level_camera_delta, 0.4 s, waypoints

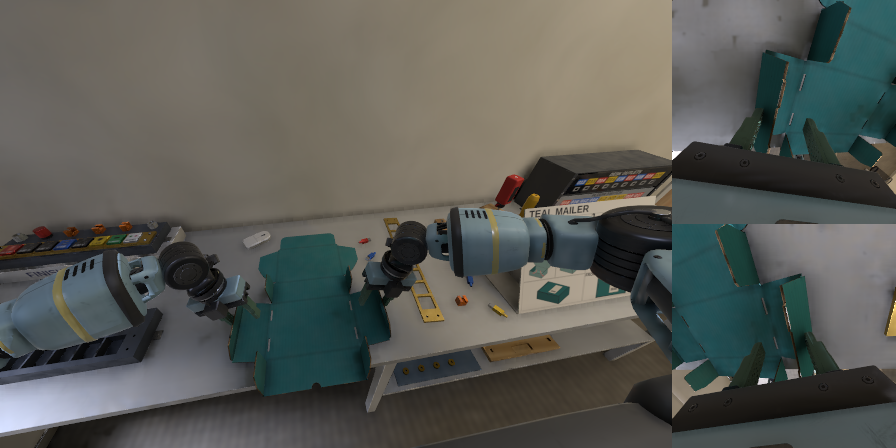R 99 524 324, -26 97 -4, 96 26 13, 56. L -227 523 280, 26 96 4, 96 -26 13, 57. Base. Camera 1389, 0 64 77, 100 0 0

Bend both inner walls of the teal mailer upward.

R426482489498500509499 L574482510501500490499 B500500500
